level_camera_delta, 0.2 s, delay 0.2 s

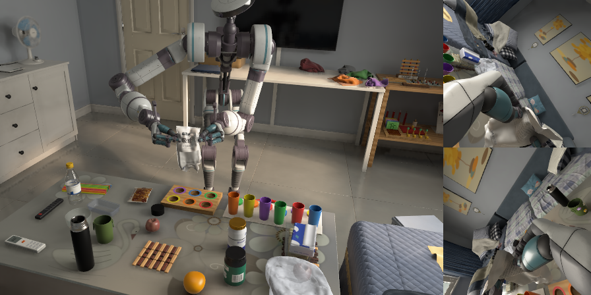R -181 603 1413, 93 12 -36, -38 23 -90, 0, tips 17 49 153, 26 63 155, 9 56 79. L -78 602 1422, -74 9 -67, -68 -11 73, 0, tips 21 -49 154, 25 -66 156, 9 -56 79. Camera 967, 1 41 91, 100 -3 0

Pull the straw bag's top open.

R501501500500501500501t508535484i506465482m500500500 L499500499500499500500t504463483i507536482m500500500
